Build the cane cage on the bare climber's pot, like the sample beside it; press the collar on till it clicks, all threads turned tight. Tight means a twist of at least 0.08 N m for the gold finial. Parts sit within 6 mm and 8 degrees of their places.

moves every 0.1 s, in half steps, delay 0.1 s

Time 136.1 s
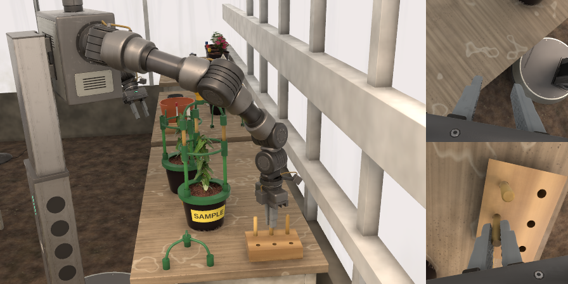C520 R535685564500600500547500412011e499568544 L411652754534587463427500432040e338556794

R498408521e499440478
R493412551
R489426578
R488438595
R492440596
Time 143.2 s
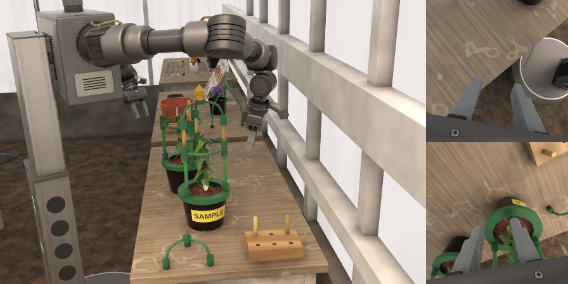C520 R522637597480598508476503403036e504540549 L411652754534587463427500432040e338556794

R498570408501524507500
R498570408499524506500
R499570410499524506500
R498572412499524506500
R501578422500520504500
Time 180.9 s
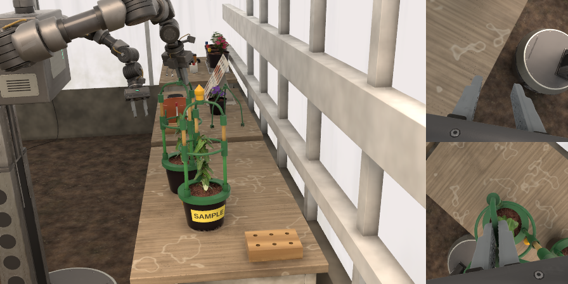C520 R466598681518594529584501446006e439521602 L408652759517587453406500466040e348554807

R498498498
hold
R500498500
hold
hold
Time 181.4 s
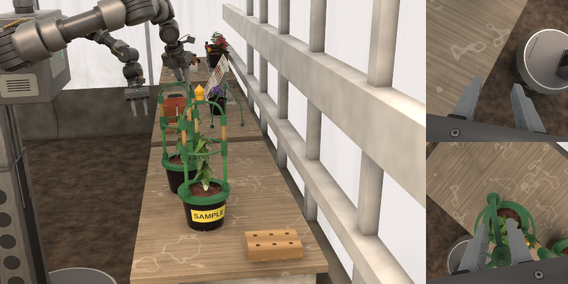C520 R466599681518594529584501446025e439521602 L408652759517587453406500466040e348554807

hold
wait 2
R494476492
R488450482500500500534
R476428468502502498500
R460428454502506496500
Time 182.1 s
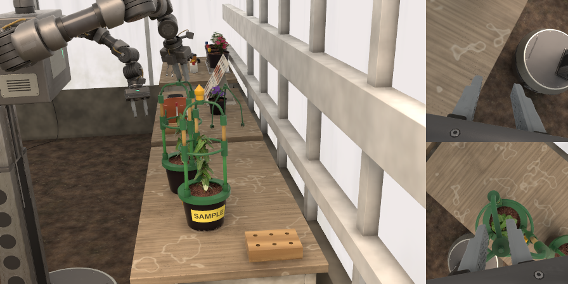C520 R465592679518594529584500446025e439518600 L408652759517587453406500466040e348554807

R438460442504510494500
R426504434506514494500
R428544434508516492500
R440566438510518492500
R462586446508518492500e516546474
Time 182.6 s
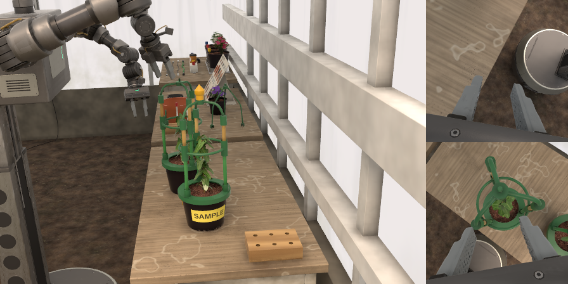C520 R449590664528591532578498438059e439513585 L408652758517587453406500466040e348554807

R482600454508518492500e518560486
R498608462508516490500
R504610466508516490500
R506610464508516492500
R506612464508516492500
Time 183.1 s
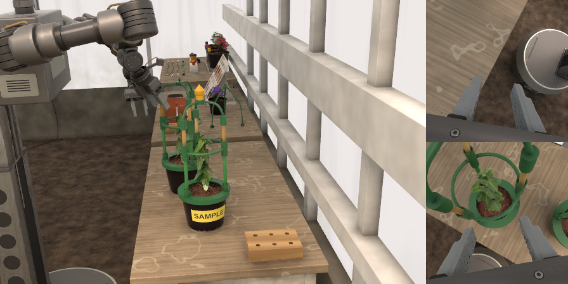C520 R446616654540585533567497426059e443530580 L408652759517587453406500466040e348554807

R506608464508516490500
R506610466506516490500e498610478
R506608466508516490500e490608462
R506608466508516490500
R506610464508518490500
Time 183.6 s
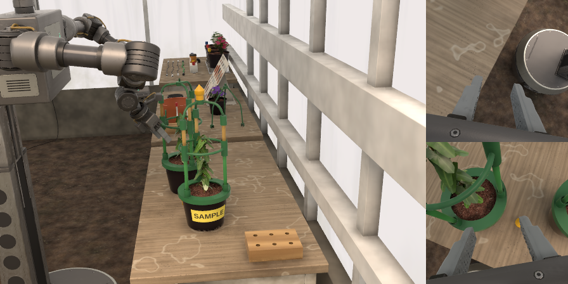C520 R448644645551580533556498417059e444558574 L408652759517587453406500466040e348554807

R506608464508516492500e458610428
R506604466508516492500e460590438
R508598466508514490500e468568468
R514592476508512490500e472562492
R524594484508510492500e464576500
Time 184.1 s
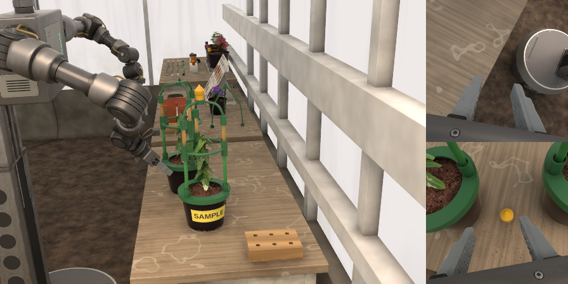C520 R449671636561574529544499410059e435583561 L408651758517587453406500466040e348554807

R530584498506506494500e460576500
R532562506e464562502
R524532508502500498500e478534502
R512512506
hold
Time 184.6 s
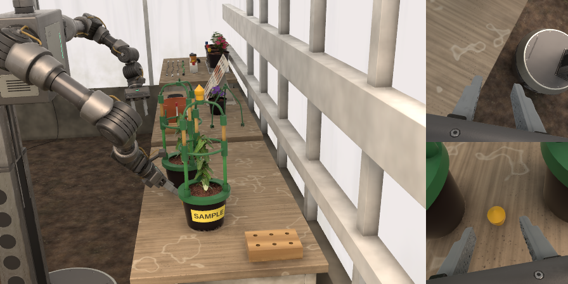C520 R455687635565571528540500408059e427599560 L408652758517587453406500466040e348554807

hold
hold
R504506502
R510514506
R518524510
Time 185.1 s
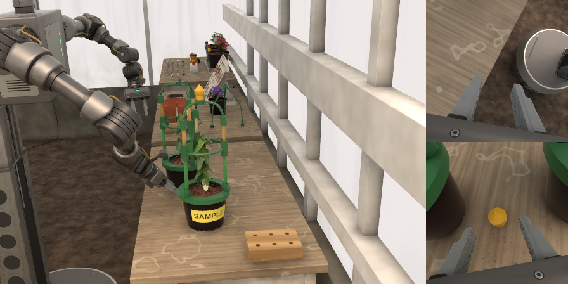C520 R456688636564571528540500408059e427599561 L408652759517587453406500466040e348554807

R522532514
R526538514
R528538514
R524534510
R520528508500500500460
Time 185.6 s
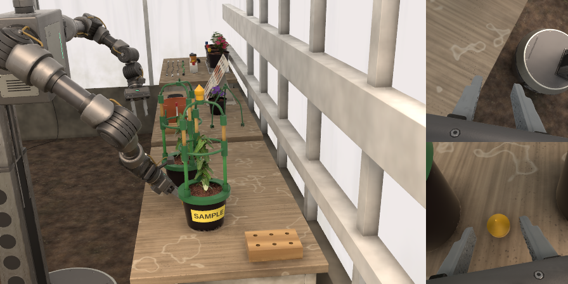C520 R462696639564571528540500408059e425604567 L408652759517587453406500466040e348554807

R512516506500500500460
R506510504500500500460
R502504500500500500460
hold
hold
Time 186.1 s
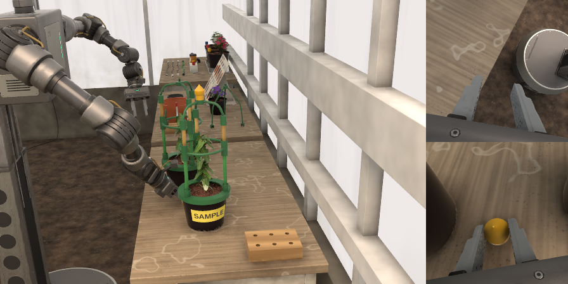C520 R464699640565571529540501408030e424606570 L408652759517587453406500466040e348554807

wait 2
R494476498 L516490484498504500503
R486448494500496500500 L532478468494506500500
R474418494500484500500 L552462450490510498500
R460404492500470500500e522442428 L564454440488512498500
R456390496500462500500e518434422 L570450430486514498500
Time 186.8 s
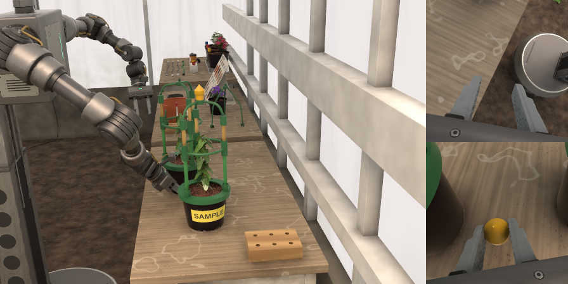C520 R462691640563571531544500410030e427600564 L414648753515585449405499470043e354554806

R458386500502460500500e520422428 L572448428486516498500
R472382506502460500500 L570448430486516498500
R480382508500460500500 L572450432486514498500
R490380512500460500500 L572450432486514500500
R492380512500460502500e522386474 L572450430486514498500
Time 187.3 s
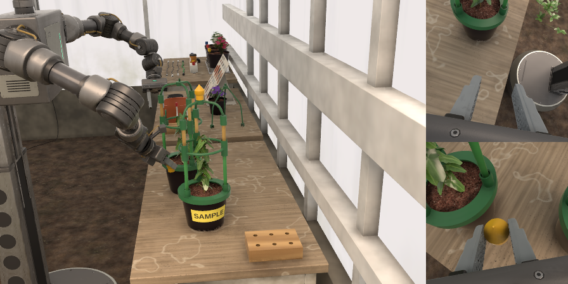C520 R453662640550571550571500429030e432580548 L432635736509578438402498483043e372552801

R492378512500460502500e518382482 L572448428486516498500
R492380510500460502500e510384480 L570448430486516498500
R492378510500460500500e504384482 L572446430486514498500
R492378510500460500500 L572450432486514498500e576488448
R492378510500462500500 L570450432486514498500e574482442
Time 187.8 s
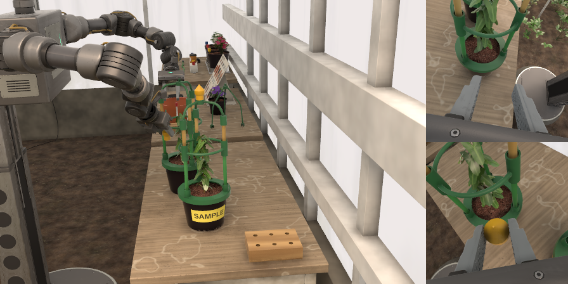C520 R451632643530570564590500457030e435552542 L450622718501570428400498496043e392550790

R494378512500460502500 L572448432486514498500
R496382518500460502500 L568450434486514498500
R502388528500460500500 L564454438486514498500
R512398544500458500500 L552462450488510498500
R520408560500458500500 L538472462492506498500
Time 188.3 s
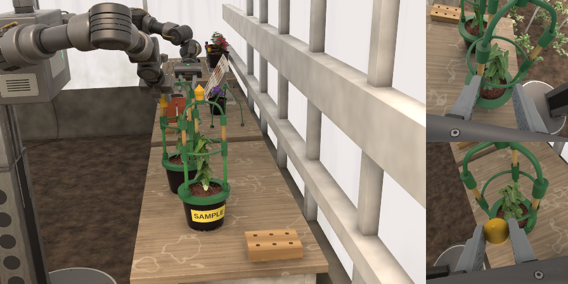C520 R450602646507571571599501490030e433529541 L467610701492560421400499510043e410546774

R528424576500458500500e520454584 L520486482
R532436588500460500500e524462604 L508494496498502500500
R536444594500462500500e524472618
R536456590500466500500 L500500502500500500500
R528486566502474500500
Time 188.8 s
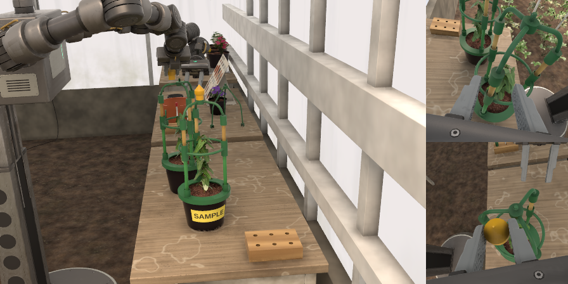C520 R457583665481571568597501526030e438517563 L472606696489557419401500513043e415546767

R516516538502484500500
R506522512
R502510502
hold
hold
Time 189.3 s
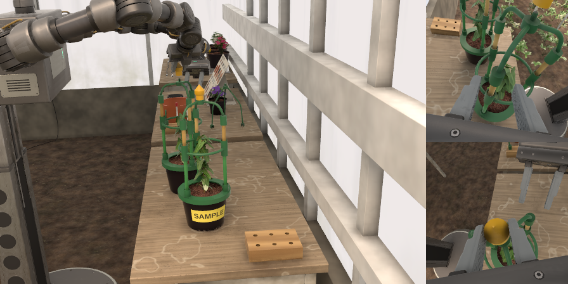C520 R461584675472570565592501539030e440519577 L473606696489557419401500513043e415546767

hold
hold
R500508500500500500506 L498508490
R500514500 L496514478
R500518500 L494520470
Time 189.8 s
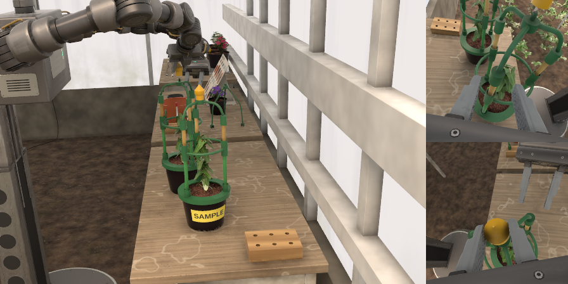C520 R461584675472570565592501538030e440519577 L472606696490557419401500513043e415546767

R500516500 L496522470
R500512500 L496520474
R500510500 L496514480500500500496
R500508500 L496508486
R498508500 L498506492
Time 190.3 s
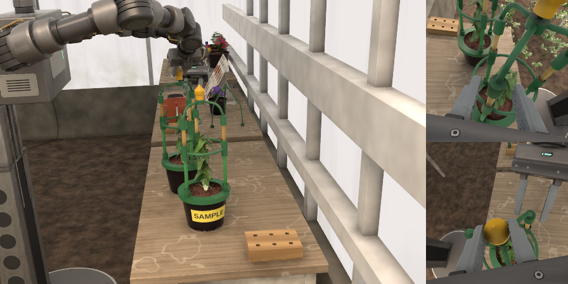C520 R461588675472570565592501538031e441522577 L471611689489557419401500513043e416550765

L500502496500500500496
hold
L500500500500500500496
hold
L500500500500500500496
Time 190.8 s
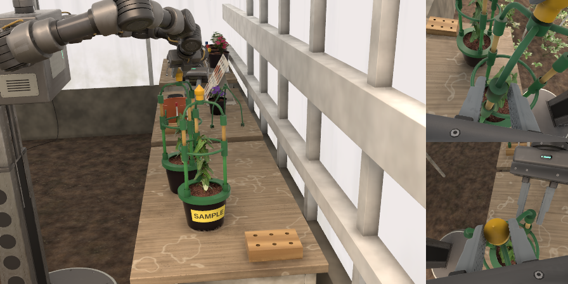C520 R461589675472570566592501538031e441522577 L471612688489557419401500513031e417551765

hold
L500500500500500500496
hold
L500500500500500500496
hold
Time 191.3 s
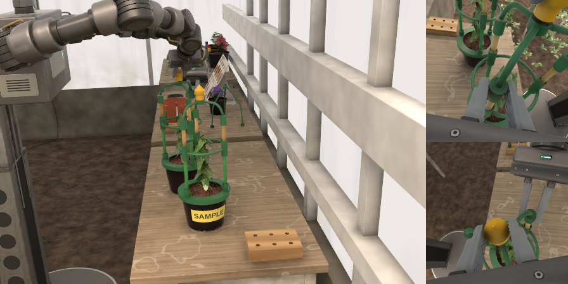C520 R461589675472570566592501538031e441522577 L471612688489557419401500513023e417551765

R500502500498500498511 L498500500500500500496
hold
hold
R500500500500500500500 L500500500
hold
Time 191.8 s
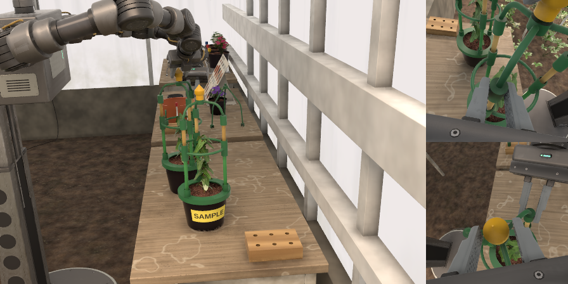C520 R461589675473571565592501538042e441522577 L471612688489557419401500513021e416551765

R500500500494500498500
R500502500484500494500
R500502502476500490500
R498502502470500486500
R498504500466500484500
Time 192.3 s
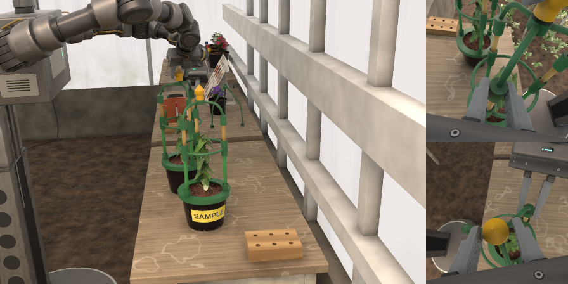C520 R461590675476579556592501538042e440517582 L471612688489557419401500513021e417551765

R500504498464500484500
R502504496464500486500
R502502496464500486500
R500502498464500486500
R500500498466500484500
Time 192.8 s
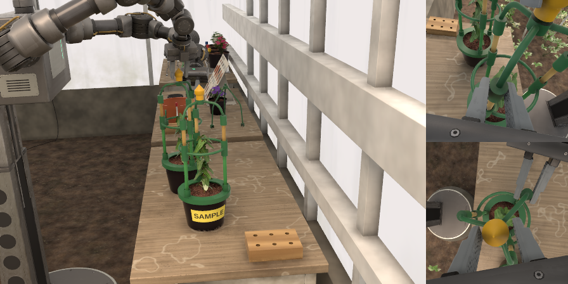C520 R461590675487595529592501538042e433506600 L471612688489557419401500513021e417551765

R502500498466500484500
R500500496468500486500e464492580
R500500498474500490500
R500498498480494492500e480506548
R502498498490462494500e492508526
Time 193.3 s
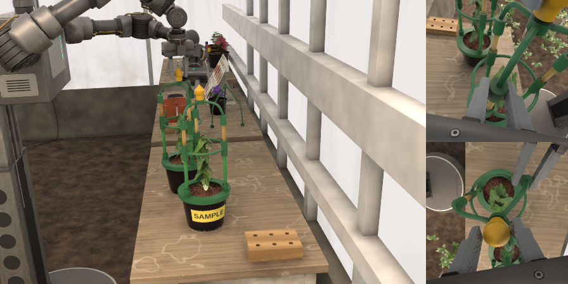C520 R462590674498600503592501538042e425501619 L471612688489557419401500513021e417551765

R500500498496430498500e502512508
R500502498500410498500
R500500500500408500496
R498500500500404500500
R498500502500412500500
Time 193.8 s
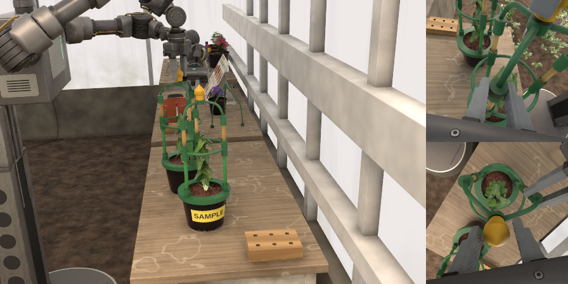C520 R462590674500600500551500586038e423502623 L471612688489557419401500513021e416551765

R500500500500442500496
hold
R500500498502496500496
hold
R500500500500500500496
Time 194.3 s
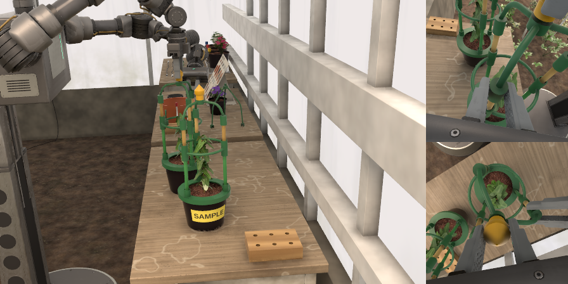C520 R462590674500600500519500598031e421499624 L471612688489558419401500513021e416551765

hold
hold
hold
hold
hold
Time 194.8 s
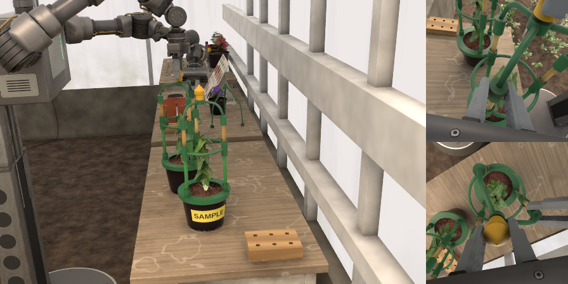C520 R462590674500600500519500598031e421499624 L471612688489557419401500513021e416551765

hold
R500500500500544500500
R500500500500588500500
R500500500500614500500
R500500500500614500500
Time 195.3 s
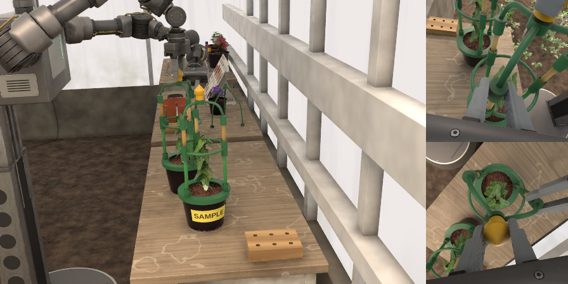C520 R462590674500600500554500584031e422501624 L471612688489557419401500513021e417551765

R500500500500614500500
R500500500500614500500
R500500500500614500500
R500500500500614500500
R500500500500612500500
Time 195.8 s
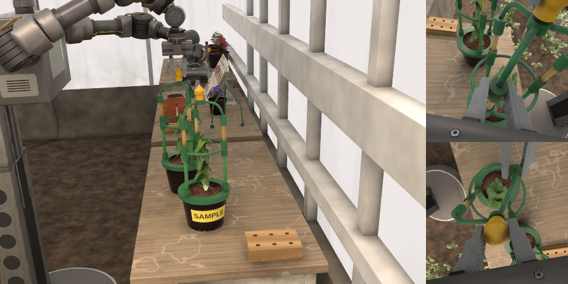C520 R462590674500600500600500499031e426507622 L471612688489557419401500513021e417551765

R500500500500612500500e510516496
R500500500500614500500e504506498
R500500500500614500500e500500498
R500500500500614500500e500500498
R500500500500612500500e500500498
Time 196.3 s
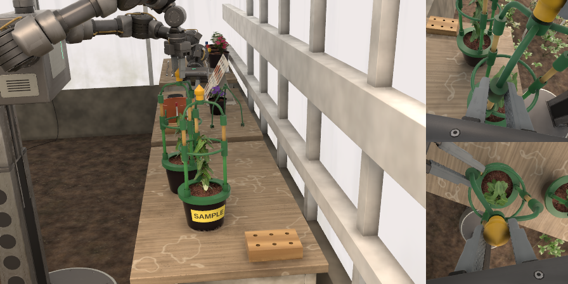C520 R462590674500600500554500416031e428510622 L471612688489558419401499513021e417551765

R500500500500612500500e500498498
R500500500500614500500e500498498
R500500500500614500500e500498498
R500500500500614500500e500500498
R500500500500614500500e502504498
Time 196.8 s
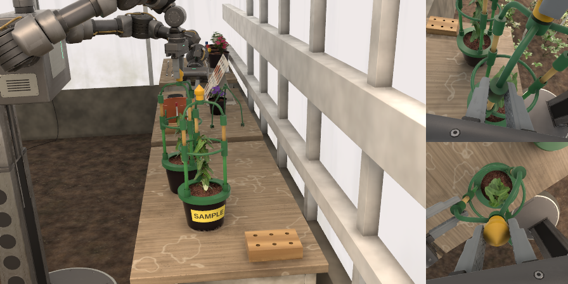C520 R462591674499600500460500409031e428510622 L471612688489558419401500513021e417551765

R500500500500614500500e502502498
R500500500500614500500e500500498
R500500500500614500500e500498498
R500500500500614500500e502504498
R500500500500614500500e502502496
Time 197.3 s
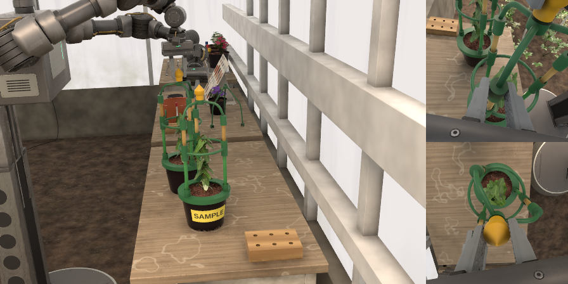C520 R462591674499600500401499484031e428510622 L471612688489558419401500513021e416551765

R500500500500614500500e500500498
R500500500500612500500e500498498
R500500500500612500500e500500498
R500500500500608500500e500500498
R500500500500570500500
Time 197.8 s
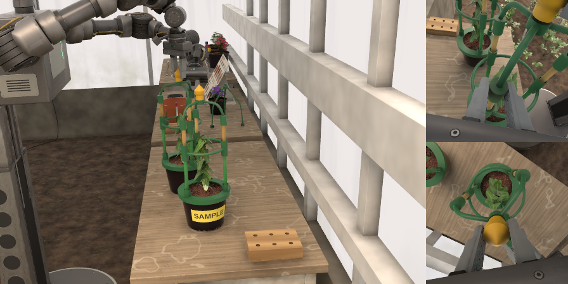C520 R462591674500600500432500573031e428510622 L471612688489557419401500513021e416551765

hold
R500500500500506500500
hold
hold
R498498500500498500510
R498496500500492500508
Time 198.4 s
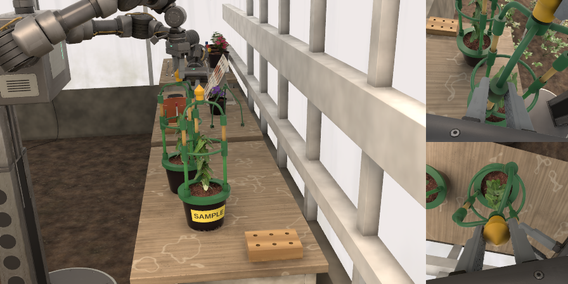C520 R462591674500600500450500587031e428511622 L471612688489557419401500513021e416551765

R500496500500454500500
R500498500500412500500
R500500498500386500500
R498500498502382500500e484468500
R500500498502382500500
